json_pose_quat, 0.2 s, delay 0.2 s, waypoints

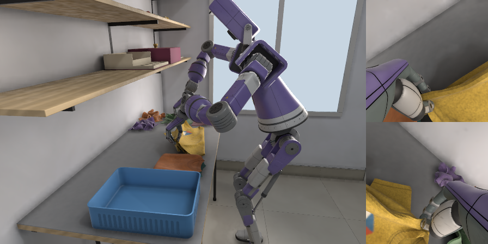R 473 -224 92, -14 -1 -99, 99 9 -14, 0, tips 17 48 121, 22 59 126, 3 54 124, -12 51 122. L 439 157 86, -14 -2 -99, -99 -9 14, 0, tips 16 -42 122, 20 -57 125, 4 -56 124, -13 -53 122. Base. Camera 227 1278 569, 15 -94 -32, -99 -14 -3
{"right": {"position": [0.473, -0.224, 0.092], "rotation": [0.048, -0.674, -0.735, 0.051], "gripper": 0.000, "thumb": [0.017, 0.048, 0.121], "index": [0.022, 0.059, 0.126], "middle": [0.003, 0.054, 0.124], "ring": [-0.012, 0.051, 0.122]}, "left": {"position": [0.439, 0.157, 0.086], "rotation": [0.055, 0.736, -0.673, -0.047], "gripper": 0.000, "thumb": [0.016, -0.042, 0.122], "index": [0.020, -0.057, 0.125], "middle": [0.004, -0.056, 0.124], "ring": [-0.013, -0.053, 0.122]}, "base": [0.000, 0.000, 0.000]}

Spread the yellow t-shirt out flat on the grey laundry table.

{"right": {"position": [0.446, -0.226, 0.134], "rotation": [0.076, -0.672, -0.732, 0.079], "thumb": [0.021, 0.077, 0.103], "index": [0.019, 0.033, 0.114], "middle": [0.004, 0.044, 0.119], "ring": [-0.012, 0.050, 0.122]}, "left": {"position": [0.412, 0.157, 0.129], "rotation": [0.052, 0.735, -0.674, -0.049], "thumb": [0.016, -0.052, 0.118], "index": [0.021, -0.050, 0.122], "middle": [0.004, -0.054, 0.123]}, "base": [0.001, 0.000, 0.000]}
